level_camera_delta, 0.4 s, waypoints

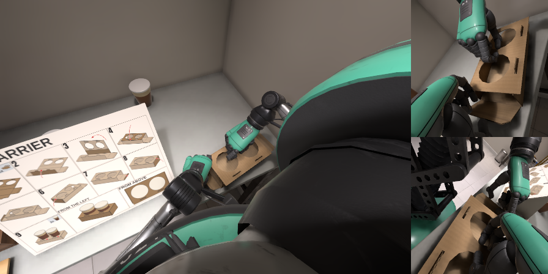R 125 544 288, -2 100 1, -82 -1 -58, 4, tips 18 32 106, 18 59 108, 7 44 69, -10 41 61, -22 40 55. L 10 547 211, 3 100 9, -26 9 -96, 20, tips 19 -23 105, 17 -73 108, 6 -43 75, -10 -40 66, -21 -39 59. Base. Head -36 54. Camera 592, 2 83 56, 100 -3 0

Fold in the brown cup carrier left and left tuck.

R499503499500500500497t500502499i501496498m500500500r500500499l500500500 L485495487499479488525t496518518i498487515m500500500r500500500l499500500 B500500500
